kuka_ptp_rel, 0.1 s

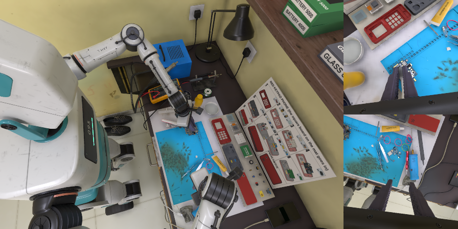R joints 102 54 -88 103 100 -100 40, 447 -268 210, 0 0 -100, 17 -99 0, 45. L joints 98 21 -119 93 78 -48 50, 549 51 25, 33 -18 -93, -47 -88 0, 11. Torso joints 305. Base. Camera 333 -267 898, 13 43 -89, 97 -26 2

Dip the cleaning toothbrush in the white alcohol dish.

R: PTP_REL {A1 -0.07, A2 0.04, A3 -0.03, A4 0.01, A5 -0.05, A6 0.07, A7 -0.04}
L: PTP_REL {A1 0.67, A2 -0.18, A3 -0.95, A4 0.76, A5 -0.10, A6 0.59, A7 1.01}
L: GRIP(0.0)
